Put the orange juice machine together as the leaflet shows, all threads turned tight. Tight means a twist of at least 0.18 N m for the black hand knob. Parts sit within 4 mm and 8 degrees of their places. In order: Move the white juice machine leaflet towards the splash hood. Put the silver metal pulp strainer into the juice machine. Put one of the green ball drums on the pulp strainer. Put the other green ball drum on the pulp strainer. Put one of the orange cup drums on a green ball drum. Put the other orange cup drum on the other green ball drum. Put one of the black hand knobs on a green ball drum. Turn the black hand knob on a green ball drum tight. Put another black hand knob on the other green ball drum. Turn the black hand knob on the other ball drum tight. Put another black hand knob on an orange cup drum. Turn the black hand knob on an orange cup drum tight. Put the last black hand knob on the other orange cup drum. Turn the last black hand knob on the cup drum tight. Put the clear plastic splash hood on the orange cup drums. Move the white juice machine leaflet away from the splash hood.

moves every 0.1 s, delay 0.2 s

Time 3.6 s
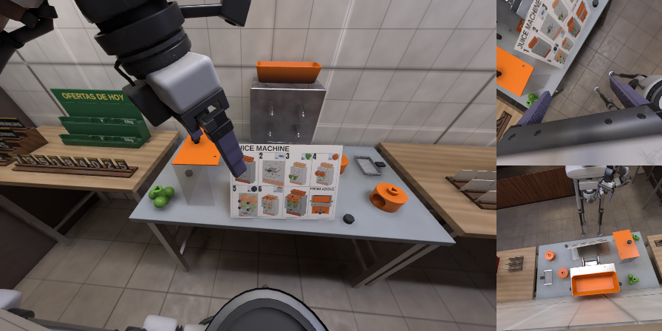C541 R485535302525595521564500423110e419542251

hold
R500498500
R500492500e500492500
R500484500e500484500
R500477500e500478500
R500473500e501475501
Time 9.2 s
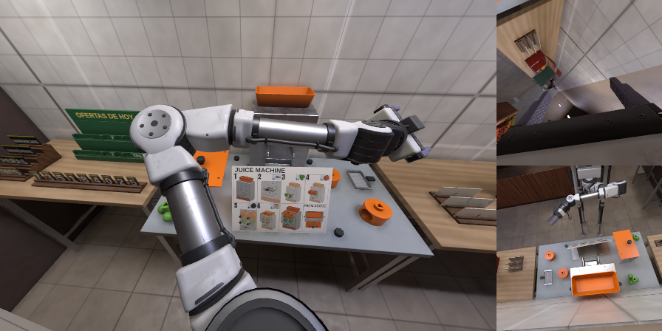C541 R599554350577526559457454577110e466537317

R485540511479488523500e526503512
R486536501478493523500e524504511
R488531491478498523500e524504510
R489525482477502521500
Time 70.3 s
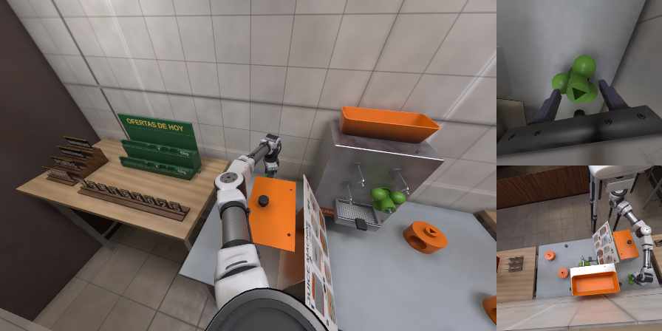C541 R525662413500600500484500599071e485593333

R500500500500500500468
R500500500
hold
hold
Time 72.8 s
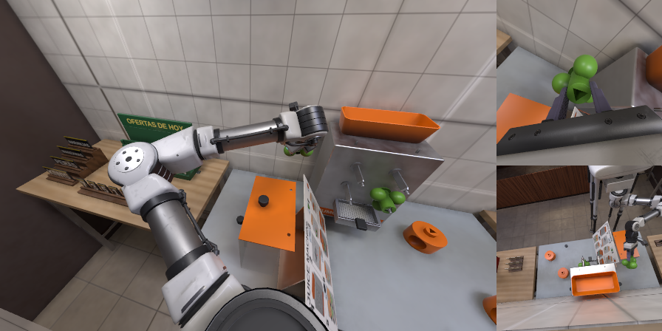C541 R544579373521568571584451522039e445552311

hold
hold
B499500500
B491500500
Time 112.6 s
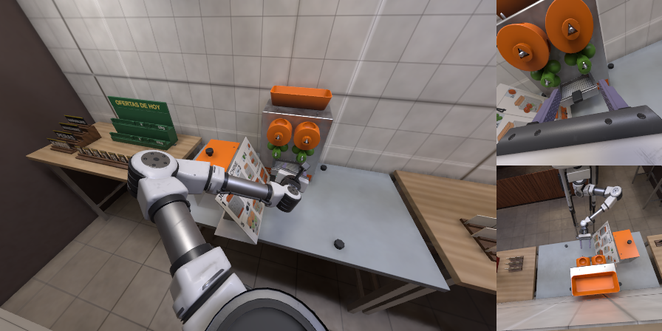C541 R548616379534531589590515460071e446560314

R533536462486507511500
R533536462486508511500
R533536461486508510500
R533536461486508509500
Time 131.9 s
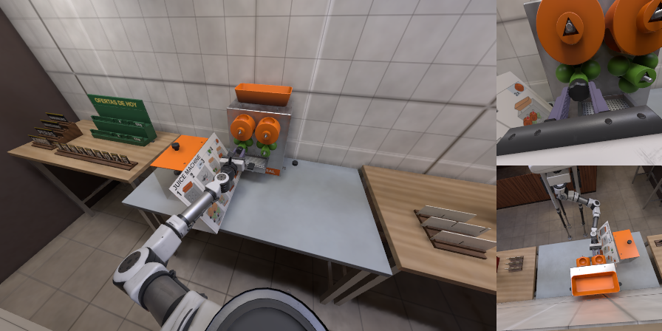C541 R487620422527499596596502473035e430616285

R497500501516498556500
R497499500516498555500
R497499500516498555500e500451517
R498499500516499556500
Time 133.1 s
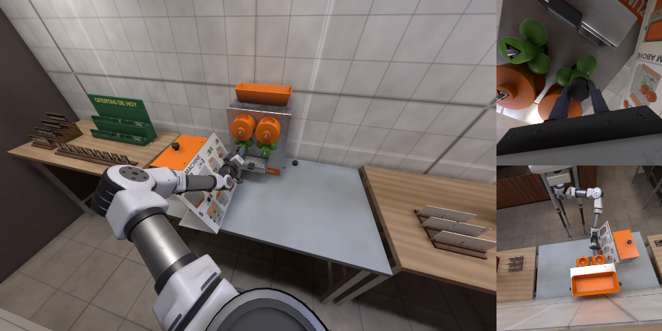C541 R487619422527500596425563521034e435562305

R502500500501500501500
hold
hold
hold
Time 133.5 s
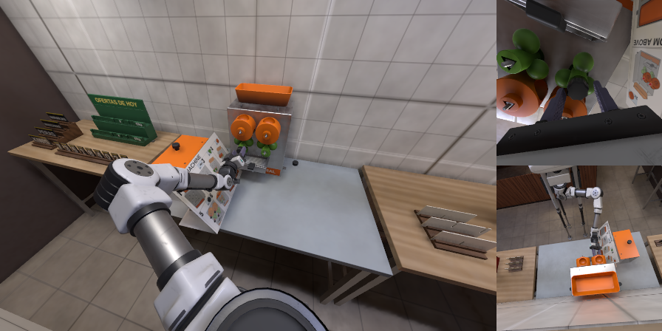C541 R487619422527499596419554523052e438560306

hold
R501501500494500478500
R501502500487501456500
R500502499484501444500
R500501500485501444500
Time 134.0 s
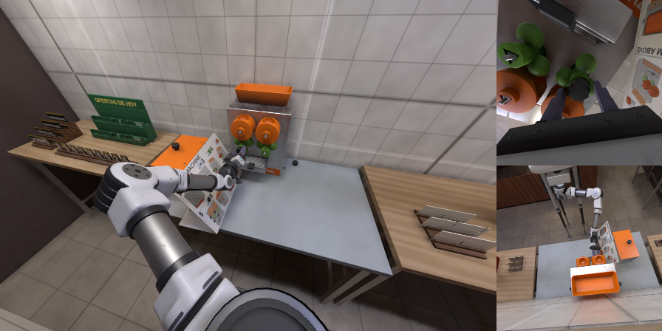C541 R487620422526499596432571519052e437561306

R501501500485501444500
R500501500485501444500
R499500499484500444500e490549479
R500500499484500445500
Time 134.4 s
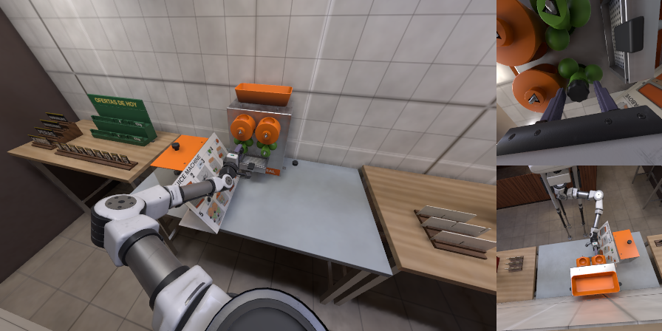C541 R487620422527499596505600500052e429578298

R501499500485501445500
R501500500485501444500
R500500500485501444500
R500500500485500445500
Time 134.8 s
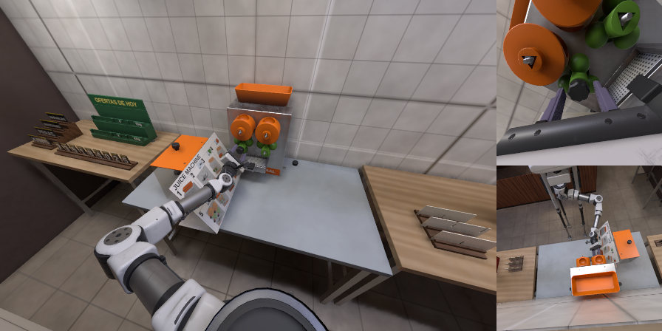C541 R487620422527499596574564480052e426597290

R500500500485500445500
R500500500485501445500
R500500500485501445500
R500500500485500445500
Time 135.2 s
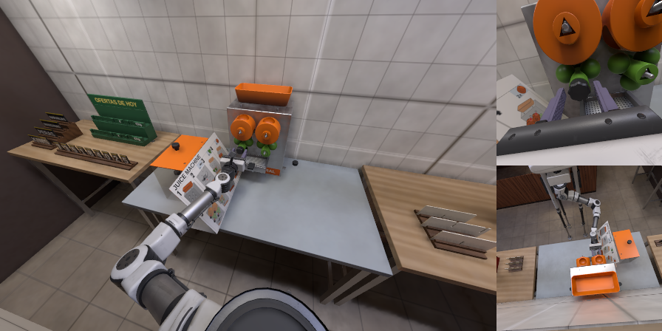C541 R487620422526499596596486474052e430614285

R500500499485500445500
R501501499485501445500
R500500500485501445500
R500500501484501444500
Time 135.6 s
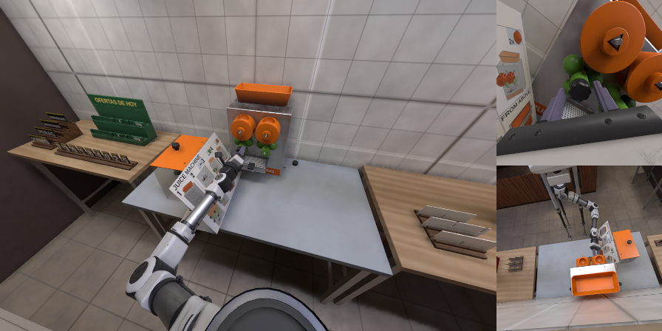C541 R487620421526499596555418484052e435625283

R500500500484501444500
R500500500485500445500
R500500500485500445500
R500500500485501445500
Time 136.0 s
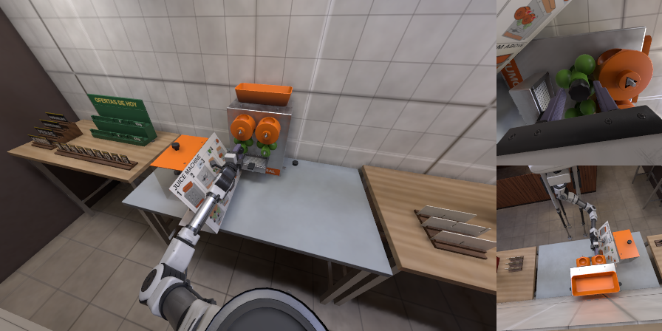C541 R487620422526499596468405508052e442635281

R500500500485501445500
R500500500485501445500
R500500500485501445500
R500500500485501445500
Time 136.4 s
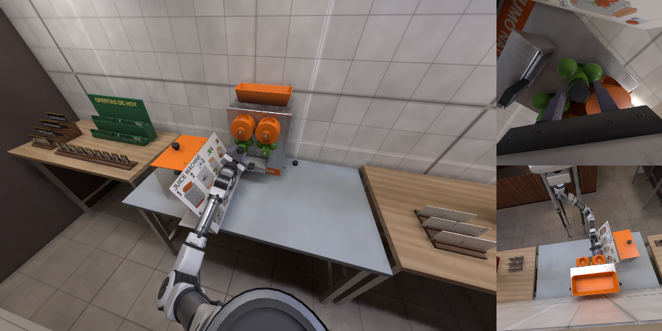C541 R488620422526499596411460524052e451643280

R500501500484501445500
R500501500485501448475
R500500500490500464500
R499500500495500481500
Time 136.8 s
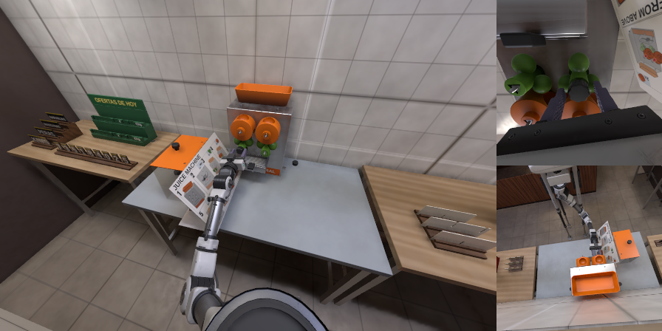C541 R488620422527499596411539525052e464651280

hold
hold
hold
hold
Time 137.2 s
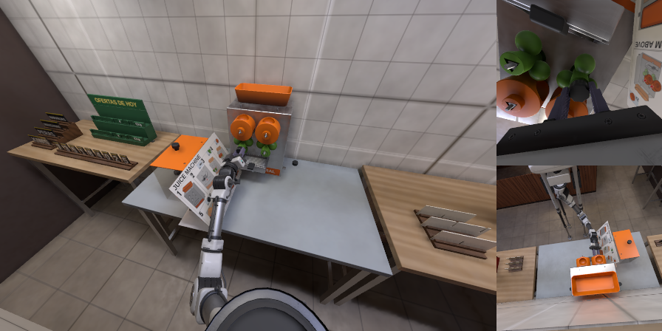C541 R488620421527499596420555523035e467652281

hold
R499501501506499523490
R499501501513499545500e476488498
R498501501516499556500
R498502501516498557500
R498502501516498557500
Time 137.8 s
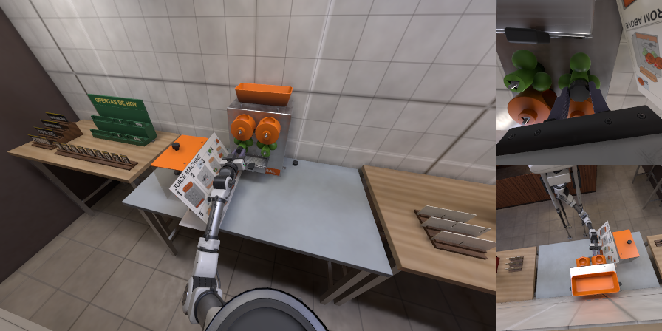C541 R488620422527498596404507527035e459649280

R498502501515498557500
R498502501515498557500
R498502501516498557500
R498502501516499557500
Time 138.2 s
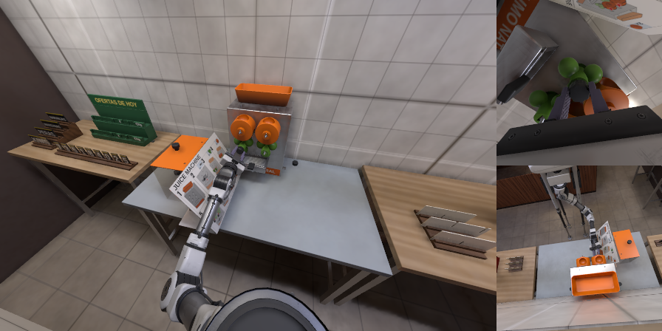C541 R487620422527499596430431519035e448640280

R498502501516498557500
R498503501516498557500
R498503501516498557500
R498503501516499557500
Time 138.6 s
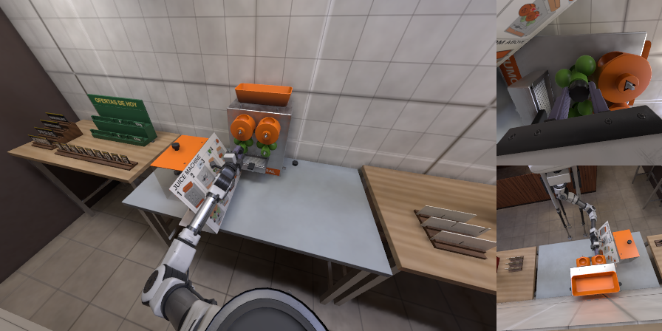C541 R487620422527499596501400498035e440632282

R498503501516499557500
R498503501516499557500
R497503501516499557500
R497503501515498557500
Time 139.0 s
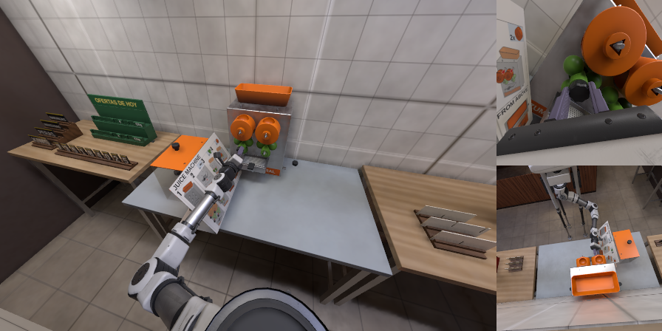C541 R487620422527498596572434479035e434624283

R497502501515498557500
R497502501516498557500
R497502501516498557500
R497502501516498557500
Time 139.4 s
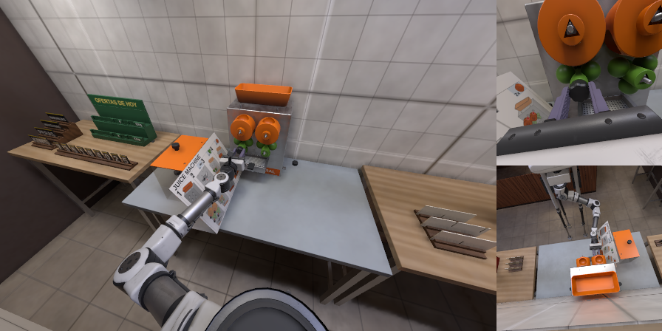C541 R487619422528499596596511473035e429613286

R497502501516498557500
R497501501516498557500
R497501501516498557500
R497501501516498557500
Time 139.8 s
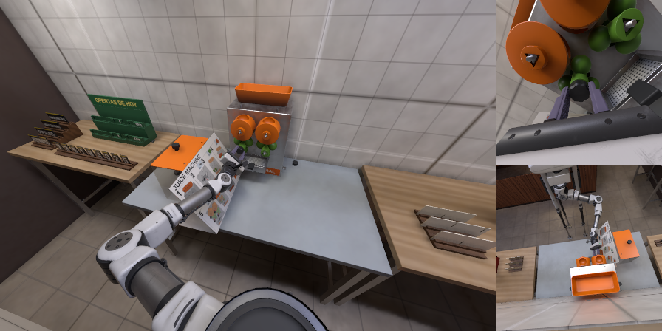C541 R488619422528499596565574482034e426601289

R497501501516498557500
R497501501516498557500e512456518
R497501501516499556500
R497501501516499556500
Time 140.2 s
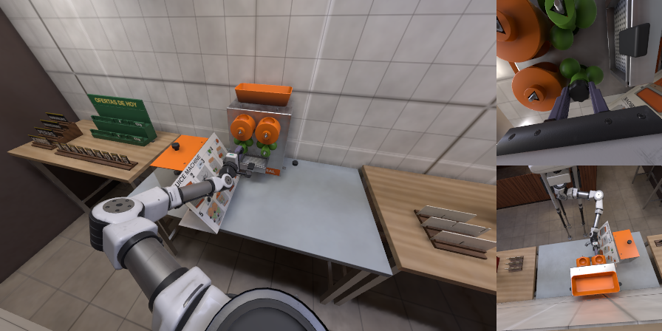C541 R488619421527500596481598506034e429575299

R497500501516499554518
R498500501511499538500
R498500501506499520500
hold
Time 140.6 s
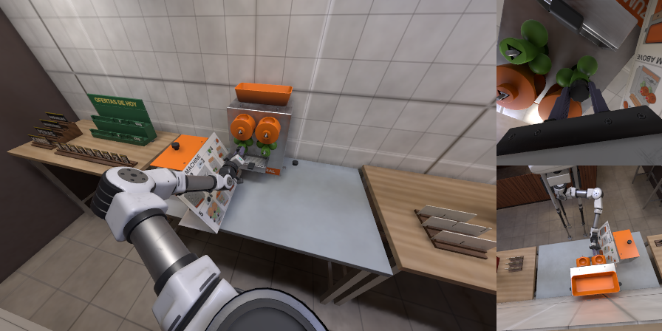C541 R488619421527499596426563521035e435563304

R500500500501500502500
hold
hold
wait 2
R501501499494500480500
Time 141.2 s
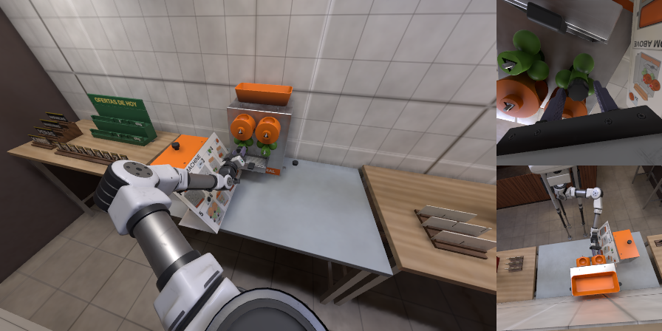C541 R487619422527499596419555523052e437560306

R501501499488500459500
R500501500486500448500
R500500500486501447500
R500501500486501448500
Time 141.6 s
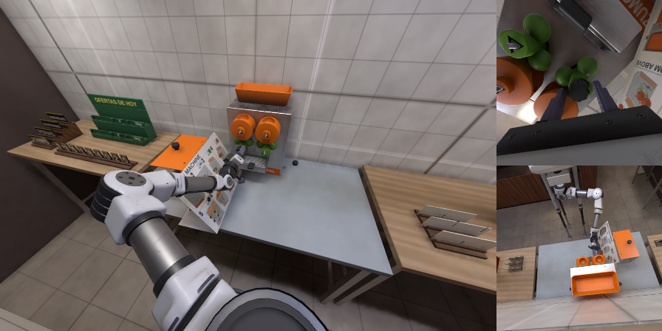C541 R487619422526499597453587513052e432568302

R500500500486501448500
R500500500486501448500
R500500499486501448500
R500500499486500448500
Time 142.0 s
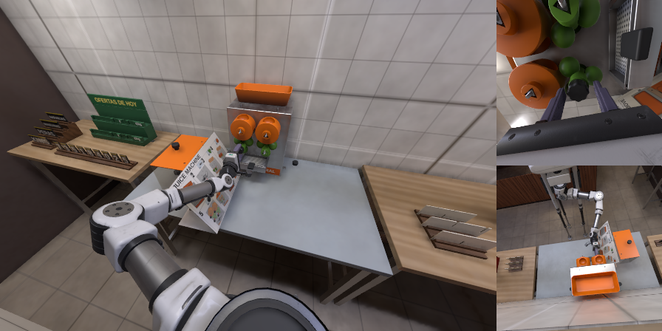C541 R487620422527499596526596494052e427586295

R500500500486500448500
R501500500486501448500
R500500500486501448500
R500500500486501448500
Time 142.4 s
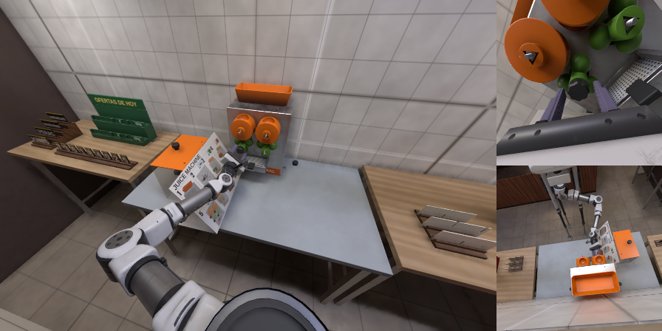C541 R487620422526499596584550478052e427604288

R500500500486501449500
R500500500486501449500
R500500500486500449500
R500500500485500448500
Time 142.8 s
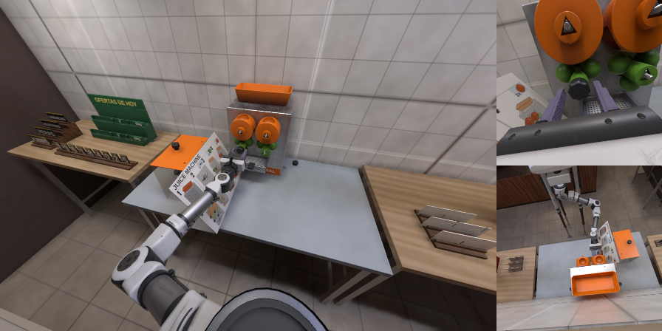C541 R487620422527499596593475474052e431617284

R500500500486501448500
R500500500486501448500
R501500500486501449500
R501499500486501449500
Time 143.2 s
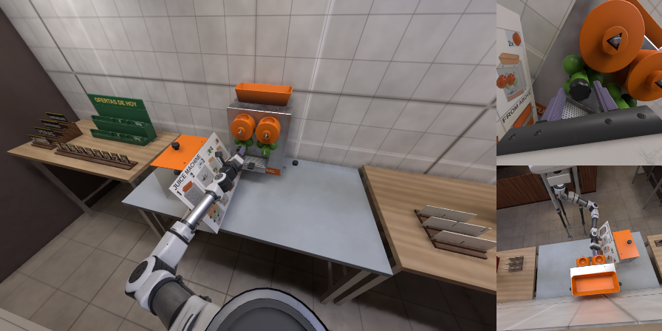C541 R487620422527499596549414485052e436627282

R500500500485501449500
R499500500485500448500
R499500500486500451475
R501501499491500466500
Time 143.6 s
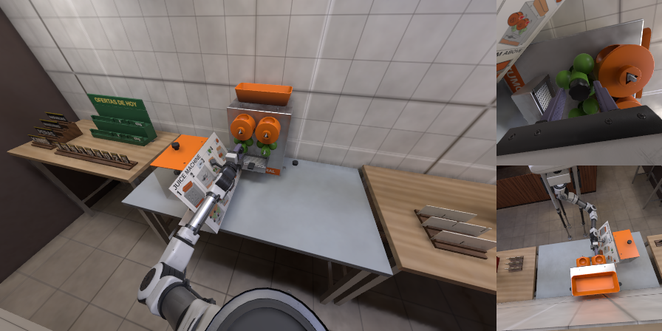C541 R487620422527499596478403505052e441633281

R500500500496500483500
R500500500499500494500
hold
hold
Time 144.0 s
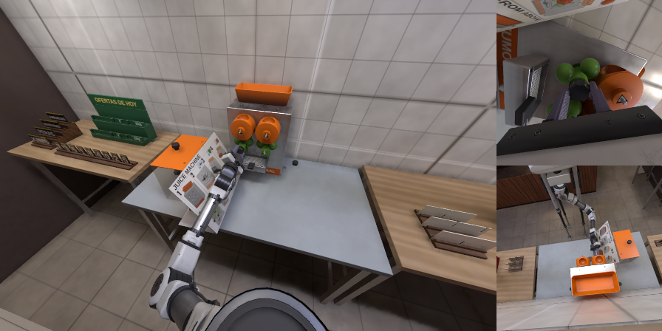C541 R487620422526498596447416513036e445638281

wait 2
R500501500506500523500
R500501500512500545500
R500502500515499556500
R500502500515499557500
